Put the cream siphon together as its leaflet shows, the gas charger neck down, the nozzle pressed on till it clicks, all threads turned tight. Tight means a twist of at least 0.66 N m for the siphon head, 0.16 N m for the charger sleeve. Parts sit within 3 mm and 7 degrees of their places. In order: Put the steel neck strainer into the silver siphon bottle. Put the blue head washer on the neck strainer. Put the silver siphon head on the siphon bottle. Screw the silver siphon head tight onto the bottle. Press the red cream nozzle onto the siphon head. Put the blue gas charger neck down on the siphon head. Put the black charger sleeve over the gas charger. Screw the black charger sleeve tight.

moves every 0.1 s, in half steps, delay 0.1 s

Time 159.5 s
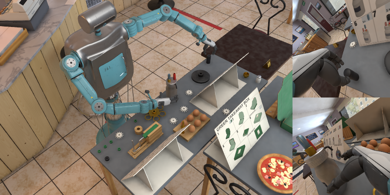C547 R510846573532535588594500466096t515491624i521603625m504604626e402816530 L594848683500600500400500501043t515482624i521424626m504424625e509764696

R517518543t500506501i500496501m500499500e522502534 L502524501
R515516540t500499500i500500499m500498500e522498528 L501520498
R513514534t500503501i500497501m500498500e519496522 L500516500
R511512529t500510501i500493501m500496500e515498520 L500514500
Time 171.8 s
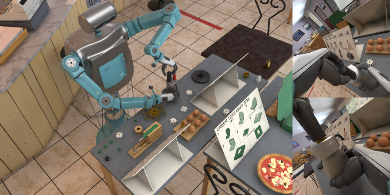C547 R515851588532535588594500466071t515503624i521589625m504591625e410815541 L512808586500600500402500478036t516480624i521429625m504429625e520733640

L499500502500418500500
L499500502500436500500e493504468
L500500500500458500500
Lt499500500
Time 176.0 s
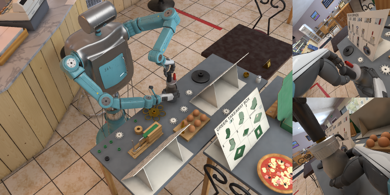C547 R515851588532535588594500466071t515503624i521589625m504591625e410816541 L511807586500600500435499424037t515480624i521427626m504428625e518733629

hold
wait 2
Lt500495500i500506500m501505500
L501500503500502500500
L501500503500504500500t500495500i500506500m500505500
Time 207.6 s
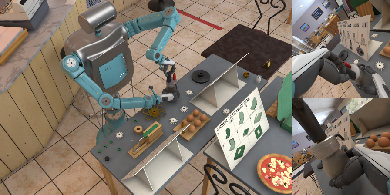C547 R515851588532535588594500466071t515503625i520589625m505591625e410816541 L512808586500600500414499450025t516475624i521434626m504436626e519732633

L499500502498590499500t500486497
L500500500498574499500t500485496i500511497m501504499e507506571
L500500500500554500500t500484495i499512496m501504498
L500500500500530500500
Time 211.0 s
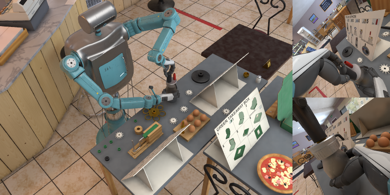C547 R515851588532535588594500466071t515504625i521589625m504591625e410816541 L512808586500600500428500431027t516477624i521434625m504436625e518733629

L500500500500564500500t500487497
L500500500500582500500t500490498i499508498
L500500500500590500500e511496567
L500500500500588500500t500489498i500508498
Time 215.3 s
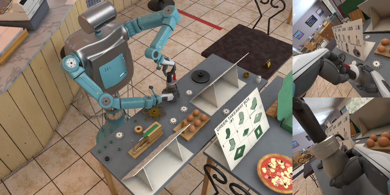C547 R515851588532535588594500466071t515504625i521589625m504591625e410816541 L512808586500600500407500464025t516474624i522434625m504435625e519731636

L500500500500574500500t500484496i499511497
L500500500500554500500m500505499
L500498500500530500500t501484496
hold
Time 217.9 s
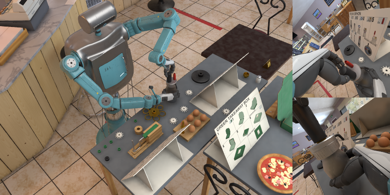C547 R515851588532535588594500466071t515504625i521589625m504591625e410816541 L512808586500600500437500423032t515477624i521430626m504430626e518733628

L500500500500504500500t501500500i500507500m500506500
L500500500500504500500i500502500m500506500
L500500500500506500500i500502499m500506500
L500500500500510500500t500494499i500506498m500501499
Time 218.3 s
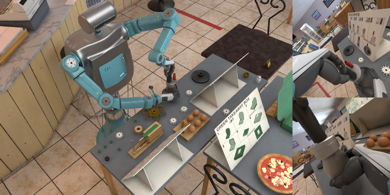C547 R515851588532535588594500466071t515504625i521589625m504591625e410816541 L512808586500600500434500425027t516477625i521434626m504436626e518733629

L500500500500516500500t500488497i500510497m500501498
L500500500500528500500t500485497i499511498m501502498e499492511
L498500499500542500500
L498500499500564500500t500487497i499510497
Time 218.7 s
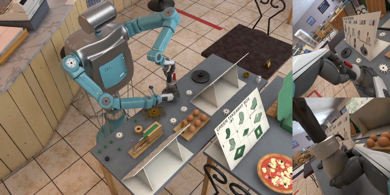C547 R515851588532535588594500466071t515504625i521589625m504591625e410816541 L512808586500600500423500436025t516475624i521435626m504436625e518732630

L500500500500582500500i500511497m500504499
L499500502500590500500t500487497e509492566
L499500502500590500500t500485496i499512496m500505498
L498500499500574500500t500483496i499513496
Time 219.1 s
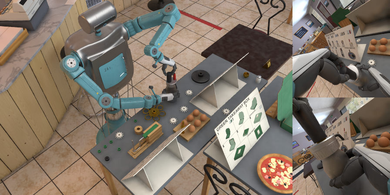C547 R515851588532535588594500466071t515503625i521589625m504591625e410816540 L512808586500600500401500488024t516475624i522435626m504436626e519731639

L500500500500554500500
L500500500499530502500e506514540
hold
hold
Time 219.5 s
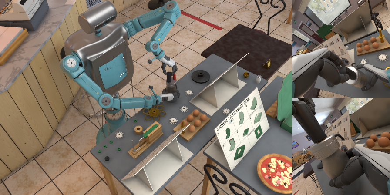C547 R515851588532535588594500466071t515503625i521589625m504591625e410816541 L512808586500600500402500521024t515475624i522436626m504436625e521733651

hold
L499500502500498500500t500492498i499507498m500503499
L499500502500496500500t501500500i500501500m500501500
L500500500502492501500t500501500i500499500m500499500
L500500500502486501500t500501500i500498500m500498500
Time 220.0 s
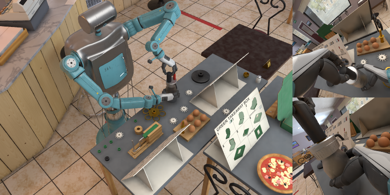C547 R515851588532535588594500466071t515503625i521589625m504591625e410816541 L512808586500600499402500520025t515476625i522435626m504436626e521734651

L500502500500470500500t500502500i500498500m500497500
L500502500500452500500t500503500i500498500m500497500
L500500500500430500500t500505500i499492499m500493500
L498500499501414498500t500502500
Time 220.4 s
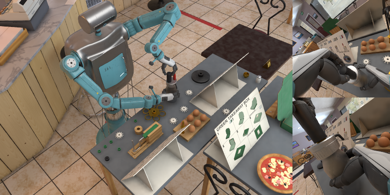C547 R515851588532535588594500466071t515504625i521589625m504591625e410816541 L512808586500600500400500500031t515478625i522432626m504433626e520733645

L498500499503408499500i499496499e489500429
L500500500502412501500t500499500
L500500500500426500500e490500460
L500500500501446498500i500501500e486486469
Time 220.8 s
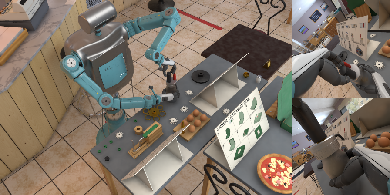C547 R515851588532535588594500466071t515504625i521589625m504591625e410815541 L512808586500600500419500441039t515480625i521426625m504427626e519734632

L500500500501470498500
hold
hold
hold
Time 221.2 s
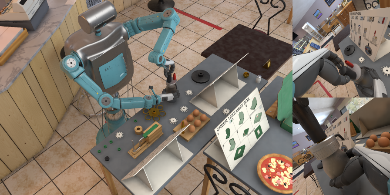C547 R515851588532535588594500466071t515504625i521589625m504591625e410815541 L511808586500600500437501422038t515480625i521427625m504427626e517732628

hold
Lt500494500i500505500m500506500
L501500498500502500500
L501500498500504500500i500505500m500506500
L503500499500504500500t500500499i500505500m500506500
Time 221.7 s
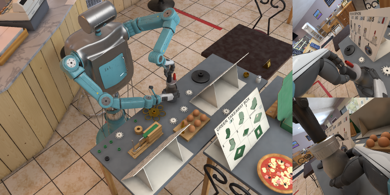C547 R515851588532535588594500466071t515504625i521589625m504591625e410815541 L512808586500600501436501423030t515476625i521430625m504431626e517732628

L502500501500504500500t500501500i500505500m500506500
L500500500500506500500i500499500m500506500
L500500500500510500500t501492499i500502499m500501499
L500500500499516502500t501485497i500506498m500501498
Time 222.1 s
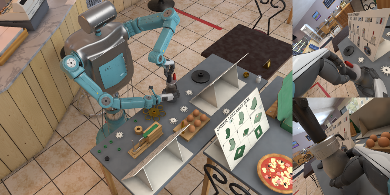C547 R515851588532535588594500466071t515504625i521589625m504591625e410815541 L512808586500600501434501425027t515478625i521434626m504437626e517732628

L500500500499528502500m501502498
L500500500500542500500t500489497e501488518
L500500500500564500500t500489497i499508498m501505498
L500500500500582500500
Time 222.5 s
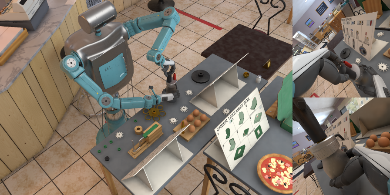C547 R515851588532535588594500466071t515504625i521589625m504591625e410815541 L512808586500600500421500439025t516474624i521433625m504435625e517731630

L500500500500590500500
L500500500500590500500t500487497i500508498
L500500500500574500500t500485497i500509498
L500498500499554502500t500484496i500510497m500506498e511524562
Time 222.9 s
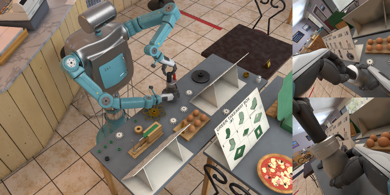C547 R515851588532535588594500466071t515504625i521589625m504591625e410815541 L512808586500600501400500496025t516474624i521434625m504436625e519731642

L500500500499530502500
hold
hold
hold
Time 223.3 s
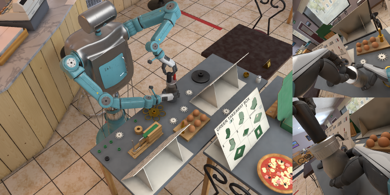C547 R515851588532535588594500466071t515504625i521589625m504591625e410815541 L512808586500600500402500522024t516474624i522434625m504436625e521734651

L500498500500498500500t500492498i499505499m500503499
L500500500500496500500t501500500i500500501m500501500
L500500500500492500500t500501500i500499500m500499500
L499500502500486500500t500501500i500499500m500498500
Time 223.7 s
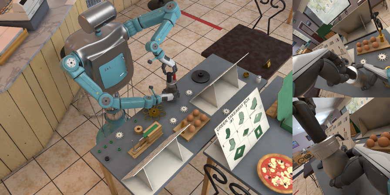C547 R515851588532535588594500466071t515504625i521589625m504591625e410815541 L512808586500600500402500520026t515475624i521433625m504436625e521734651

L499500502500470500500t500502500i500498500m500498500
L500500500500452500500t500502500i500497500m500497500
L500500500500430500500t500504500i500494500m500493500
L500500500500414500500t500502500i500496500e489494429
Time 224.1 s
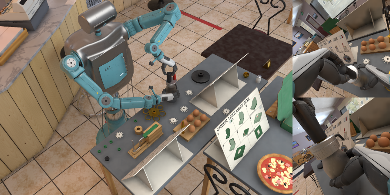C547 R515851588532535588594500466071t515504625i521589625m504591625e410815541 L512808586500600500400500500030t515477625i522431626m504433626e521734645

L500500500500408500500
L500498500501412498500
L500500500501426498500e491502458
L500500500500446500500e485482471
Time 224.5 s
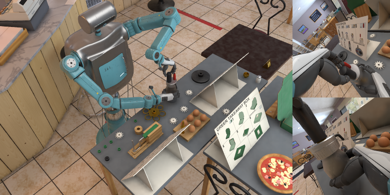C547 R515851588532535588594500466071t515504625i521589625m504591625e410816541 L512808586500600500419500441037t515479624i522427626m504427626e519734632

L500500500500470500500
hold
hold
hold
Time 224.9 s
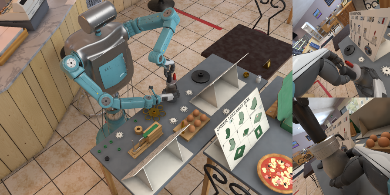C547 R515851588532535588594500466071t515504625i521589625m504591625e410816541 L512808586500600500437500422037t515479624i522427626m504427626e517732628

hold
Lt500494500i499506500m500506500
L500500500500502500500
L500500500500504500500t500494500i500506500m500506500
L500500500500504500500t500500499i500506500m500506500
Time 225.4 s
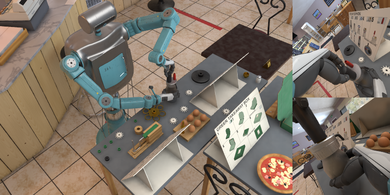C547 R515851588532535588594500466071t515504625i521589625m504591625e410816541 L512808586500600500436500423029t515476625i521432626m504432626e517732628

L500500500500504500500i500501500m500506500
L500500500500506500500m500506500
L500500500500510500500t500496500i500505499m500501499
L500500500500516500500t500490499i500509498m500501499
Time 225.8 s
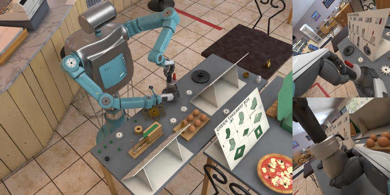C547 R515851588532535588594500466071t515504625i521589625m504591625e410816541 L512808586500600500433500426027t516477624i521433626m504437626e517732628

L500500500500528500500t500487498i500510498m501502498
L500500500500542500500m501503498
L500500500500564500500t500488497i499510497m500504498
L500500500500582500500e506488549
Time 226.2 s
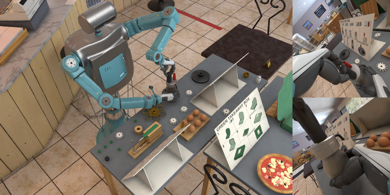C547 R515851588532535588594500466071t515504625i521589625m504591625e410816541 L512808586500600500421500439025t516475624i522434626m504436625e517731631

L500500500500590500500t500487497i499511497m500505499
L500500500500590500500t501485497i499512497
L498500499500574500500t501484496i499513496m501505498
L497500501500554500500t501483496e514528561
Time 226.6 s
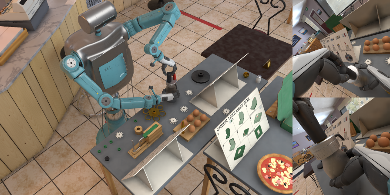C547 R515851588532535588594500466071t515504625i521589625m504591625e410816541 L512808586500600500400500503024t516475624i521435626m504437626e519731643

L499500502500530500500
hold
L500500500
hold
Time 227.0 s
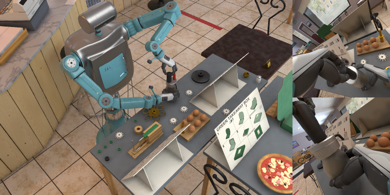C547 R515851588532535588594500466071t515503625i521589625m504591625e410816541 L512808586501600500402501521024t516475624i521435626m504437625e521734651

hold
L500500500500498500500t500492498i500507498m500503499
L500500500500496500500t500501500i500501500m500501500
L500500500500492500500i500499500m500499500
L500500500500486500500t500501500i500498500m500498500
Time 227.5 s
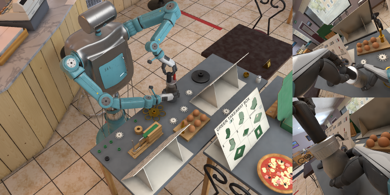C547 R515851588532535588594500466071t515503625i521589625m504591625e410816541 L512808586501600500402501520025t516475624i521434626m504436625e521734651

L500500500500470500500t500502500i500498500m500498500
L500500500500452500500t500503500i500498500m500497500
L498500499502430501500t500505500i499493500m500493500
L500500500502416501500t500502500i500494499e491496430
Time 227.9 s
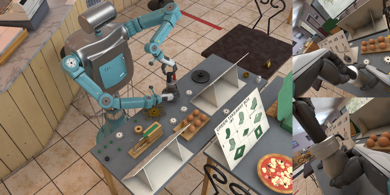C547 R515851588532535588594500466071t515504625i521589625m504591625e410816541 L512808586500600500400500499030t516478625i521431626m504434626e521734645

L501502498500408500500i500497499
L501500498500410500500
L498500499500426500500i500501500e490500460
Ri500478499m499488499 L500500500500446500500e485482471
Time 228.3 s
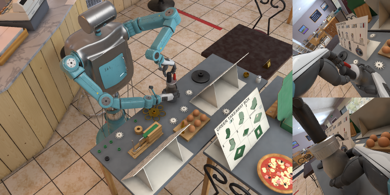C547 R515851588532535588594500466071t515504625i521589625m504591625e410816541 L512808586500600500419500441038t515480625i521426625m504428626e519735632

L500500500500470500500
hold
hold
hold
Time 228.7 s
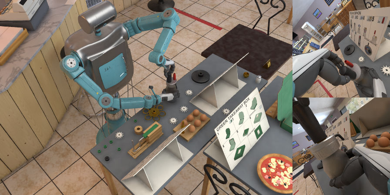C547 R515851588532535588594500466071t515504625i521589625m504591625e410816541 L511808586500600500437500422038t515480625i521427625m504427626e517732628

hold
L502500501500502500500t500494500i500505500m500506500
hold
L500500500500504500500i500505500m500506500
L500500500500504500500t499500500i500505500m500506500
